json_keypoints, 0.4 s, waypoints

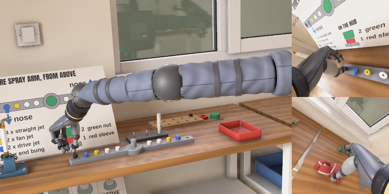R 556 -160 1052, 0 1 -100, 100 0 0, 96, tips 15 -12 123, 21 106 124, 4 106 125, -13 107 122, -28 104 102. L 457 811 846, 1 -1 -100, -72 -70 0, 19, tips 15 -31 124, 23 -65 125, 6 -65 125, -10 -40 66, -22 -38 59. Base. Camera -806 761 1314, 96 -16 -24, -18 -98 -6
{"right": {"points": [555.5, -160.7, 1172.0, 497.8, -160.1, 1051.9, 613.8, -160.0, 1052.1], "thumb": [15.0, -12.0, 123.1], "index": [21.1, 105.6, 124.2], "middle": [4.0, 106.3, 125.3], "ring": [-12.5, 106.7, 121.6], "little": [-28.1, 104.4, 102.2]}, "left": {"points": [455.6, 811.5, 965.9, 442.6, 796.9, 845.9, 470.8, 824.4, 845.9], "thumb": [14.6, -30.6, 123.7], "index": [23.5, -65.2, 125.4], "middle": [6.1, -65.0, 125.2], "ring": [-10.2, -40.0, 66.0], "little": [-21.7, -38.4, 59.1]}, "base": [0.0, 0.0, 0.000]}

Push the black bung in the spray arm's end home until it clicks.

{"right": {"points": [555.6, -160.2, 1171.1, 497.8, -159.7, 1051.0, 613.8, -159.6, 1051.3]}, "left": {"points": [456.5, 813.1, 945.0, 438.1, 795.6, 825.0, 474.5, 830.8, 825.0], "thumb": [15.9, -19.3, 126.6], "index": [23.3, -64.9, 125.4], "middle": [6.1, -65.1, 125.2], "ring": [-10.3, -40.3, 65.8], "little": [-20.9, -38.7, 58.5]}, "base": [0.1, 0.0, 0.000]}
